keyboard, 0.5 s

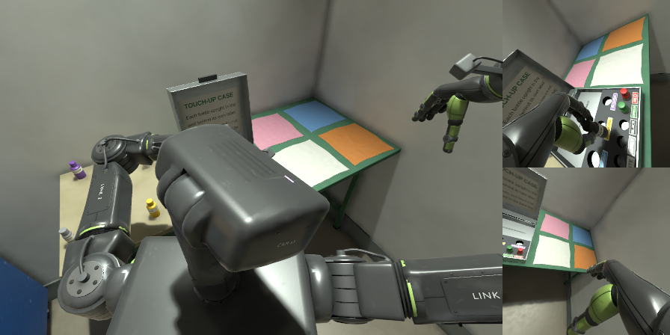R 396 300 441, 0 100 0, 1 0 100, 96, tips 15 -12 123, 21 106 124, 4 106 125, -13 107 122, -28 104 102. L -15 538 567, 1 100 4, -29 4 -96, 13, tips 15 -29 124, 23 -59 125, 6 -55 125, -10 -43 56, -22 -42 51. Base. Camera 1497, 0 68 73, 100 1 0

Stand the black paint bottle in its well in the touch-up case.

L> d46 f27 s3 e2 x13
